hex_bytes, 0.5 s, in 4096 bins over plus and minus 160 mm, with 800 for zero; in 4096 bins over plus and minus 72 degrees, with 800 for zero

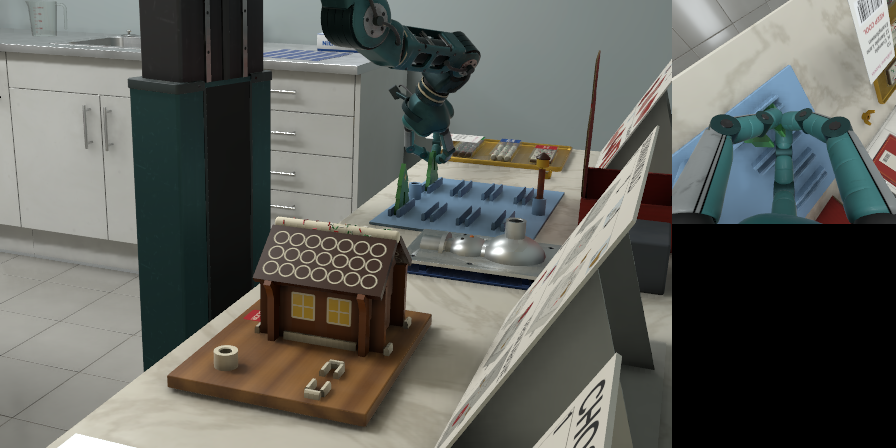R 205 362 1686, 22 82 53, 96 -29 4, 1, tips 0 -10 151, 4 2 149, -10 6 151. Base. Camera 1234, 1 29 96, 100 -2 0

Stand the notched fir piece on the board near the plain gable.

8D487F6AB800800800FFF8007C88288548328477B082D843800800800
